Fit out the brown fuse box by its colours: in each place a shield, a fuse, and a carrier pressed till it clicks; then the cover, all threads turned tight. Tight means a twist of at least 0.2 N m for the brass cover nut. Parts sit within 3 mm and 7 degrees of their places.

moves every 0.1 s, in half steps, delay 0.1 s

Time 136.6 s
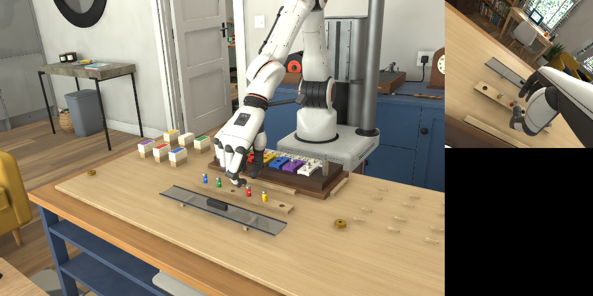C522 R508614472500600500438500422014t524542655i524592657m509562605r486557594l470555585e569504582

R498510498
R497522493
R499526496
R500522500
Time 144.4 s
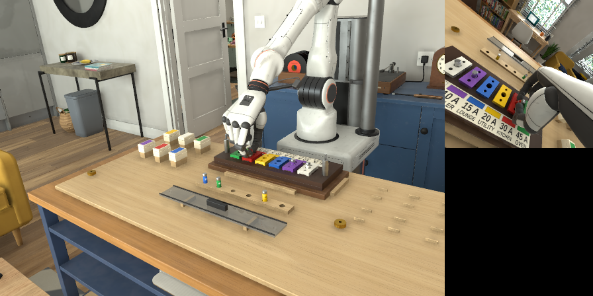C522 R512614515498600497439497421000t521551653i526579656m509564588r485561579l468560572e592503614

Rt501498500i501502500
R502498502t500498500i500502500
R500490502t500497500i500502500
R498480502t501491501i498511500m500498506r500498505l501498505
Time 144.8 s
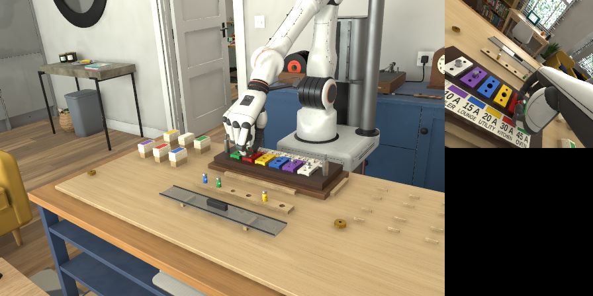C522 R512613516498600498439497421004t521547653i527582657m509564589r485561579l468559572e592503614

R495472503t502492501m500497510l501498504
R491468507t502496501m500499512r500498510l501497508
R489466508m500500509r500498507l501499505
R491478507t501501500m500501506r500500505l501500504
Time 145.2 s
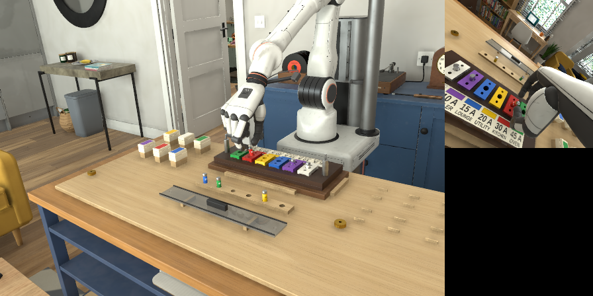C522 R511607517498600497439497421014t523541654i525592657m509562602r486558589l469556580e594504616

R497492504r500500503l501500502
Rm500500502r500500503l500500502
R500500500l500500502
R500500500t500502500i500497500r500499502l501499503
R504498499t500508500i500492500l501499502
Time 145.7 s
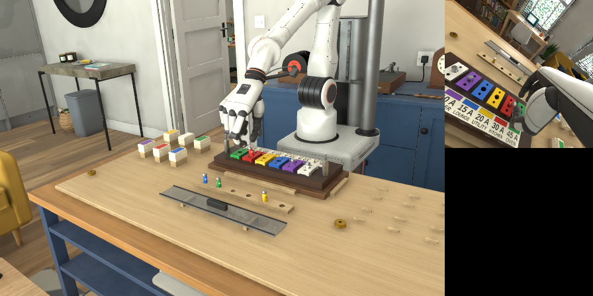C522 R510606517498600498439497421013t524542654i525592657m509562605r486558593l469556583e595504616

R509494495502500498500t500502500i500497499
R509492493505500497500t501510496i502490495m500500497r500500497l501501497
R509494493t500501500i500496500m500500501r500501500l501500500
R507496497502500498500t500501501r500500501l500500501
